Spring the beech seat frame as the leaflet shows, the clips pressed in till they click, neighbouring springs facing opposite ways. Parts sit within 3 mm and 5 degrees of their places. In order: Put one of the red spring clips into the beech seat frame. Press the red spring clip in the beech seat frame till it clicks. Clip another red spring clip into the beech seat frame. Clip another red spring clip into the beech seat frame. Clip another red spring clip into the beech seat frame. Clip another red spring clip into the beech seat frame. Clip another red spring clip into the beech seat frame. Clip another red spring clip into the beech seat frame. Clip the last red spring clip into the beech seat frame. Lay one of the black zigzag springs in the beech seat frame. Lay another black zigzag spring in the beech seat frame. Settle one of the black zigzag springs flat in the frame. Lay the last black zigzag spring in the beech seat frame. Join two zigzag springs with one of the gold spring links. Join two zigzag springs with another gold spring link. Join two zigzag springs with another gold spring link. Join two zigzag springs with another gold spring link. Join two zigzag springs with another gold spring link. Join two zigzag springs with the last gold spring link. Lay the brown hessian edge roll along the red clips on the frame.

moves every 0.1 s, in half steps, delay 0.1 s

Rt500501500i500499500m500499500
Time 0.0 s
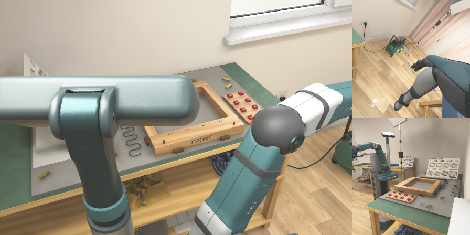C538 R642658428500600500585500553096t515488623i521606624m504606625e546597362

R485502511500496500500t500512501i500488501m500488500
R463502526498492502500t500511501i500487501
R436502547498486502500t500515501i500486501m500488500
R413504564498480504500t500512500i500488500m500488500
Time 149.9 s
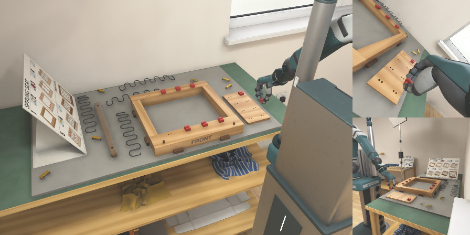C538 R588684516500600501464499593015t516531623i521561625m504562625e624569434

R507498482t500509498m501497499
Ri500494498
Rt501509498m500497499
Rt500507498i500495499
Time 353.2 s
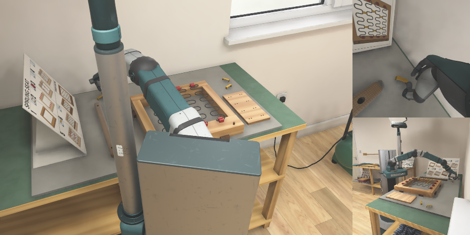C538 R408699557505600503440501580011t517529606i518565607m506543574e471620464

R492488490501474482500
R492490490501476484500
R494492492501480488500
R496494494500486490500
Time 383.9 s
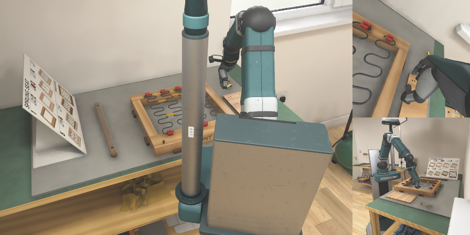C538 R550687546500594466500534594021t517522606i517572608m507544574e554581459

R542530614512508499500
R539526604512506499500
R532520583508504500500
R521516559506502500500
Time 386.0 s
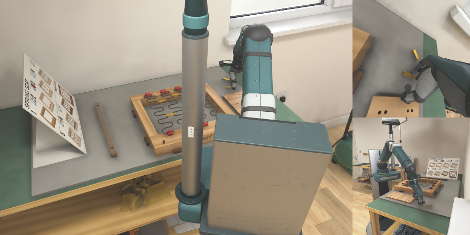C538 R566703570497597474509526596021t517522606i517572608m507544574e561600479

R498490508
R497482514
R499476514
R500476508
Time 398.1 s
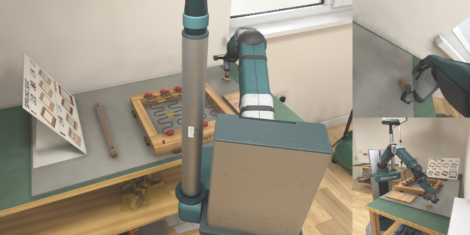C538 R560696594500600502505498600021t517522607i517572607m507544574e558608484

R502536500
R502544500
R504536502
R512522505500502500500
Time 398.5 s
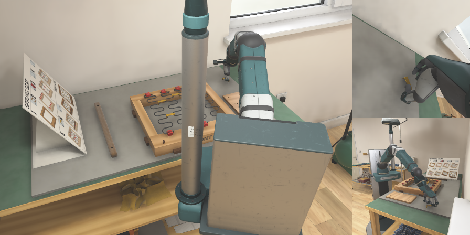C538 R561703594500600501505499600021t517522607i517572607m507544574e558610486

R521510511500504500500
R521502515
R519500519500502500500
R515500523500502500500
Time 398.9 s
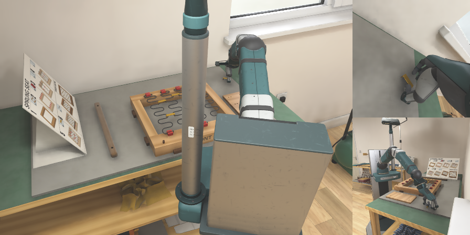C538 R564705597500600501507499600021t517522607i517572607m507544574e560614488

R513500521
R507500514
R502498504
R500490496
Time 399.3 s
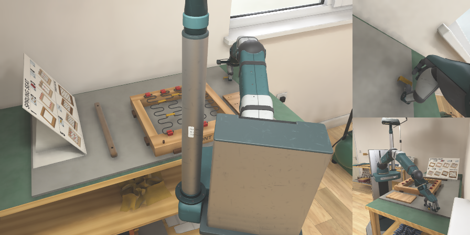C538 R566705600500600501508499600021t517522607i517572607m507544574e561619490

R498480490
R498474492
R498476496
R500484500
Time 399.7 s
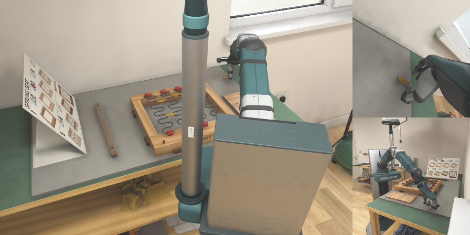C538 R566701599500600501508499600021t517522607i517572607m507544574e561615488

hold
hold
hold
R496494496502494496500t500505499i500495500
R490488495504490492500
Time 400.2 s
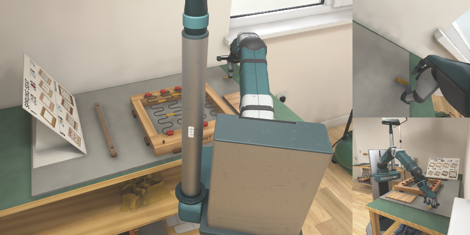C538 R566700599500600501508499600021t517522607i517572607m507544574e560614488

R486482493503484490500t500505500
R484482493503484488500i500496500
R486484493503486490500
R488488495504490492500t500497500i500500501
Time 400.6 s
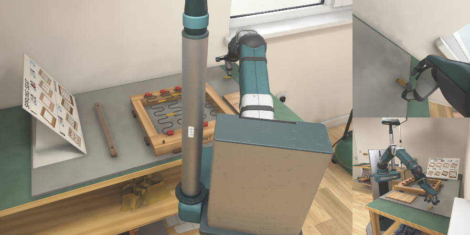C538 R563697598507600504497496600013t517527607i517567607m507544574e559611486

R494494498502494496500t500501499i500496499
R498498500t500502500i500499500
Rt501503499i501496499
Rt501501500i500501500
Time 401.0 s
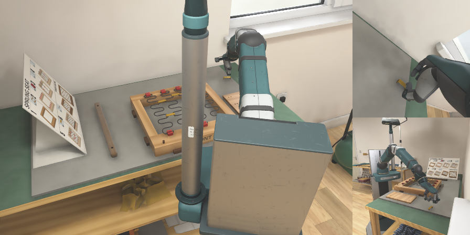C538 R562696597510599506493495600010t518528606i518563607m507544574e558609485

hold
hold
R504518502500498498500
R506536502500496496500
R506546502500496496500
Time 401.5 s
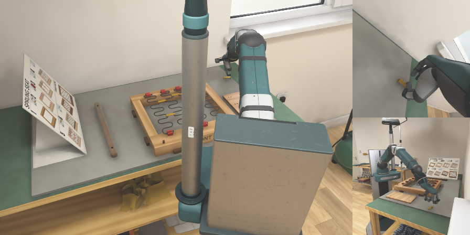C538 R563698597511599506492495600011t518528606i518565607m507544574e558609485

R502538502
R500522500
hold
hold
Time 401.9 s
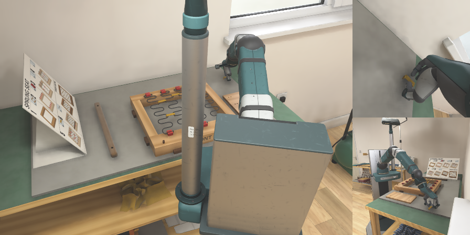C538 R563704598512599506491495599011t518528606i518565607m507544574e559613487

hold
Rt500505500i501496500
hold
Ri500496500
Ri500496500
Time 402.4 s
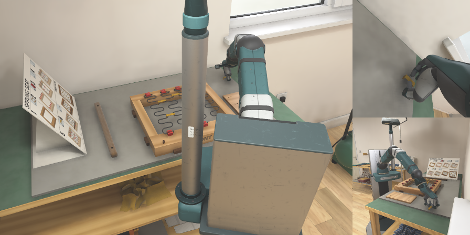C538 R563704598512599506491495599007t518531606i518562607m507544574e559613487

Rt500501500i500496500
Rt500498500i501496500
Rt500496500i501495500
Ri500496500
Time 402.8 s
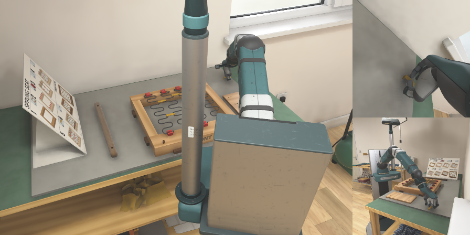C538 R563704598512599506491495599002t518533606i519558608m507544574e559613487

Ri500496500
Rt499500500
Rt500503499i500499499m500500499
Rt500504500i500497500m500500501
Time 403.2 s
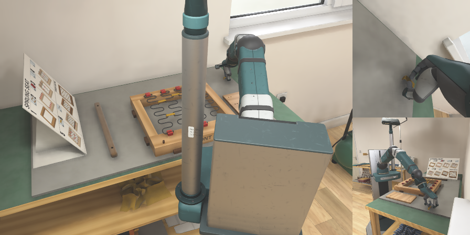C538 R563704598512599506491495599004t518530606i519554608m507544574e559613487

Ri500500501
Rt500501499i500498499m499500500
R502492500i501497498m500500497
R502476500
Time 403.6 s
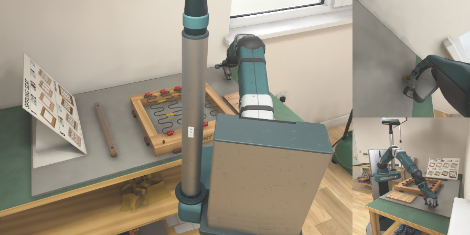C538 R563704598512599506491495599001t518533607i519554609m507543574e559613487

R496456490m500500497
R487444473m500500497
R478432453500498500500
R471422431500496500500
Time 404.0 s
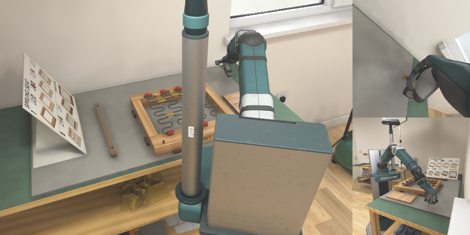C538 R562697595512599506491495599002t518532606i519554608m506544570e558607484

R462426414498494500500
R455440400498494502500
R451464394498494502500
R448484388498492502500
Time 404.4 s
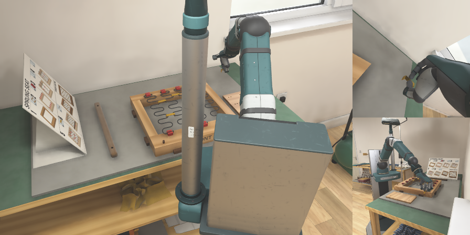C538 R555682579511599507487494599002t518532606i519554608m507544569e555589470

R446496385496490500500
R446500385496490500500
R446500385498490502500
R444500385498490502500
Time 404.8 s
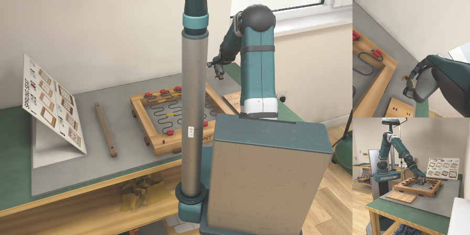C538 R544680553510599508480494598002t518532606i519554608m507544569e552575449

R444504383498488502500
R444508383496486502500
R446514389496486502500
R451520398498486502500
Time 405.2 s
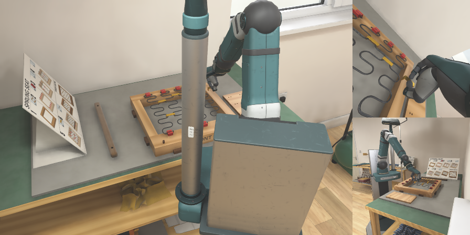C538 R533681530508599508472494596002t518532606i519554608m507544569e550569434

R458522416498486500500
R467518436498490500500
R476512461498494500500
R487506483
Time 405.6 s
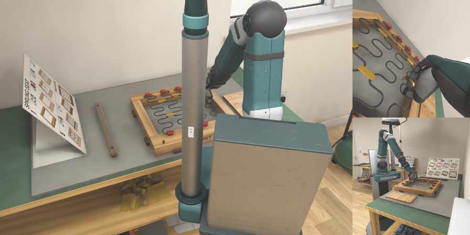C538 R527684515507599509465494593002t518532606i519554608m507544569e550568428

hold
R498500498498500500500
hold
hold
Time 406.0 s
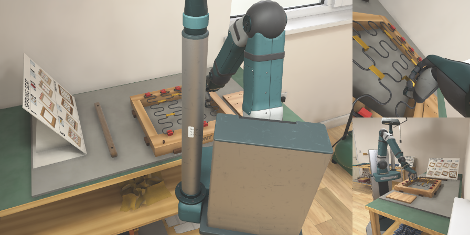C538 R525685513507599508464495593002t518532606i519554608m507544569e550568427

hold
R498502500502500502500
R498504498504502504500
R500504498504502504500
R500506498504502504500
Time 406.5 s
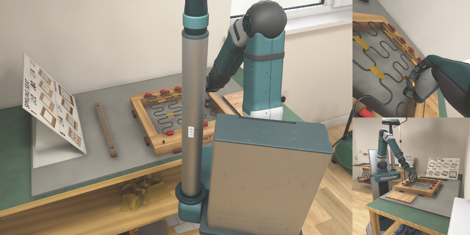C538 R525686513506599509464494593002t518532606i519554608m507544569e550568428

R500510498
R500514500502500502500
R500516500
R500516500
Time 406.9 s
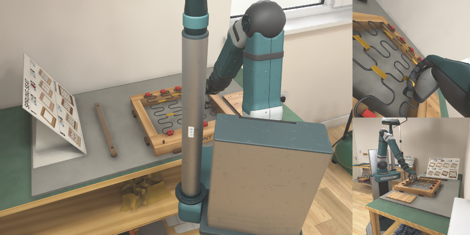C538 R524688513505599511465491593002t518532606i519554608m507544569e549568429

R500510500
hold
hold
hold
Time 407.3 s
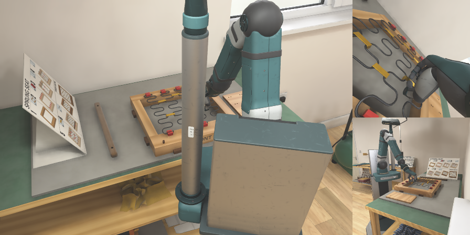C538 R524690513504599511465491593002t518532606i519554608m507544569e549568431

Rt500501500i500499499
Rt500499500i500499500
Rt500498500i500502500
Rt500495500i500505500
Rt500494500i499512500m500500501
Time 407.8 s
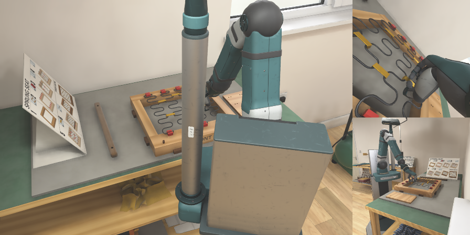C538 R524690513504599511465491593003t518531606i519554608m507544569e549568431

Rt500499500m500500503
Rm500500504
Ri499502500m500500504
R500498500
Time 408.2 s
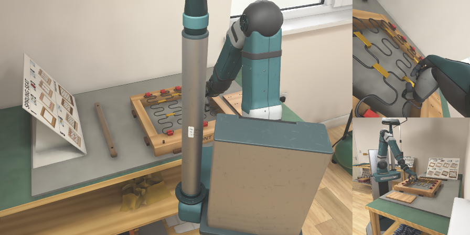C538 R524690513504599511465491593012t518528606i518565608m507543571e549568431

R500492500
R500484500
R500474500
R500468500
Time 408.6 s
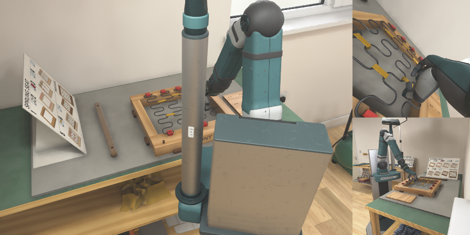C538 R524688513504599511465491593011t518529606i518565608m507543574e549568430

R500468500
R500474500
hold
hold
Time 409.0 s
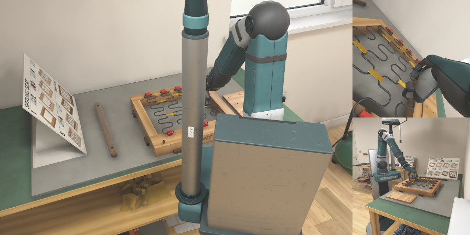C538 R524682513504599511465491593011t518529606i518565608m507543574e551567424

hold
hold
hold
R502498498496498498500
R502498498494496496500
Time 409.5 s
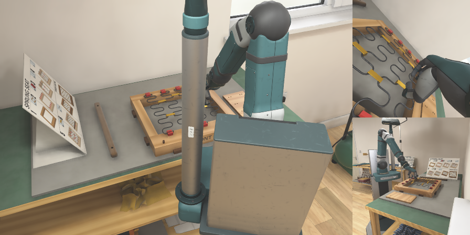C538 R524682513504599511465491593011t518529606i518565608m507543574e551567424

R502498498494498496500
hold
hold
hold
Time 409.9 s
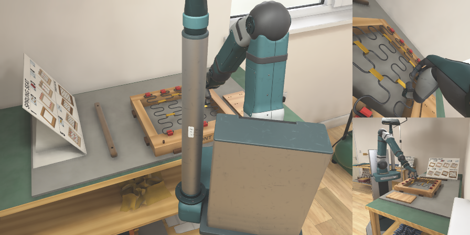C538 R525682512506599508464495593011t518529606i518565608m507543574e551567424

hold
R500520500
R500538500
R500546500
R500538500
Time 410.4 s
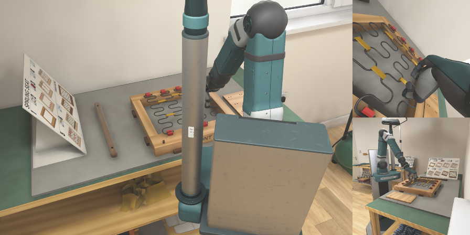C538 R525686512506599508464495593011t518529606i518565608m507543574e550567427

R502522500
R500508500
hold
hold
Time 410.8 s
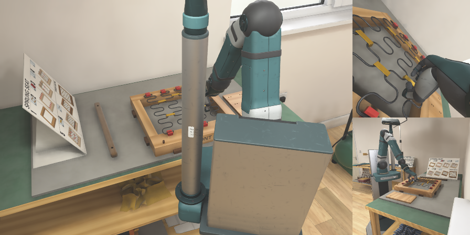C538 R525690512506599508464495593011t518529606i518565608m507543574e549569432

hold
Rt500505500i501495500
hold
Ri500495500
Ri500495500
Rt500501500i500495500
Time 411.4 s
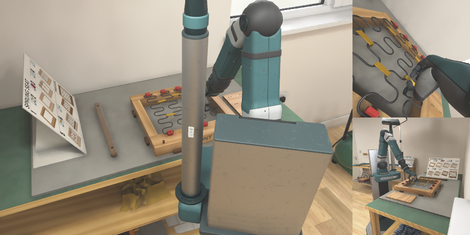C538 R525690512506599508464495593004t518533606i518561608m507543574e549569432

Rt500497500i501494500
Rt500496500i501494499
Ri501494499
Rt500503499i500498498m500500499
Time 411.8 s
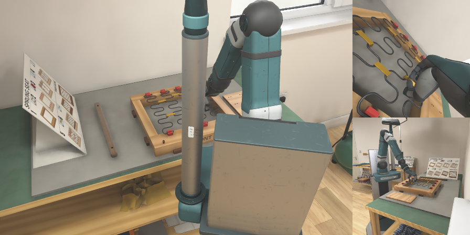C538 R525690512506599508464495593003t518532606i519555608m507543574e549569432

Rm500500497
hold
Rm500500497
R500492500m500500497
